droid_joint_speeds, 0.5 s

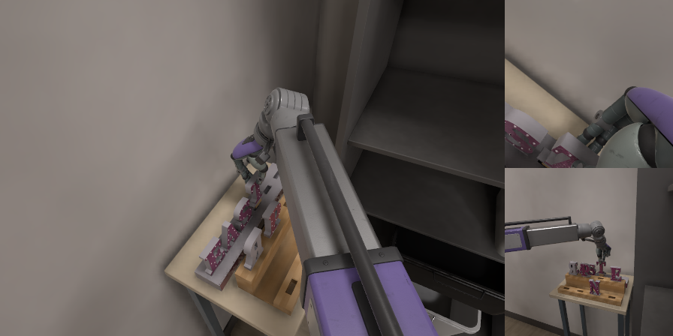R joints 48 90 200 23 -73 -57, 583 -484 135, -15 -2 -99, 98 9 -15, 12, tips 15 34 121, 23 60 122, 6 60 123, -8 29 64, -17 31 56. Torso joints 691. Base. Camera 268 -102 673, 45 -54 -71, -81 -58 -7

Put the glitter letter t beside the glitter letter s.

[0.01, -0.02, -0.006, 0.04, 0.03, -0.03, 1.00, -0.003, -0.001, 0.000, 0.000, 0.000, 0.000, 0.000, 0.000, 0.000, 0.000, 0.000, 0.000, 0.000, 0.000, 0.000, 0.000, 0.000, 0.000, 0.000]
